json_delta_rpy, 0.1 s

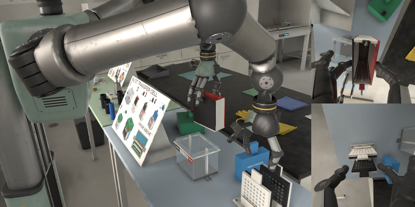R 584 -197 198, 0 1 -100, -28 96 1, 69, tips 0 -45 145, 23 103 129, 0 42 146, -23 103 129. L 549 151 265, 1 -2 -100, 90 44 0, 48, tips 0 35 145, 23 -77 145, 0 -31 146, -23 -78 145. Base. Camera 232 -805 643, 10 92 -37, 99 -14 -7

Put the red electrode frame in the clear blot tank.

{"left": {"position": {"x": -18.8, "y": -17.7, "z": 2.4}, "rotation": {"roll": 0.0, "pitch": -0.1, "yaw": -2.8}, "grip": 0.27}}
